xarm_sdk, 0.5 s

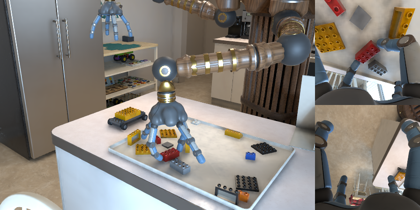R 751 -350 1233, 0 0 -100, 0 100 0, 195, tips 0 -110 179, 109 0 179, 0 109 179, -109 0 179. L 760 496 942, -4 11 -99, -95 -31 0, 70, tips 0 45 179, 146 0 157, 0 -44 178, -146 0 157. Base. Camera 1128 1309 1439, -35 -87 -35, -93 37 1
right.set_servo_cartesian([751.4, -349.6, 1233.2, -179.9, -0.1, 180.0])
right.set_gripper_position(850)
right.move_thumb(0.0, -109.6, 178.9)
right.move_index(109.4, 0.0, 179.0)
right.move_middle(0.0, 109.4, 179.0)
right.move_ring(-109.4, 0.0, 179.0)
left.set_servo_cartesian([760.0, 496.5, 941.5, 179.9, 6.6, -72.1])
left.set_gripper_position(302)
left.move_thumb(0.0, 44.6, 178.8)
left.move_index(145.6, 0.0, 157.3)
left.move_middle(-0.3, -44.5, 178.4)
left.move_ring(-146.1, 0.0, 157.3)
base.move(0.0, 0.0, 0.0)

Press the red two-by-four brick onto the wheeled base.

right.set_servo_cartesian([751.5, -349.5, 1233.1, -180.0, -0.2, 180.0])
left.set_servo_cartesian([760.0, 496.5, 942.0, 179.9, 6.6, -72.1])
left.set_gripper_position(241)
left.move_thumb(0.0, 36.8, 178.8)
left.move_index(145.0, 0.0, 157.8)
left.move_middle(-0.3, -38.3, 178.5)
left.move_ring(-145.6, 0.0, 157.0)
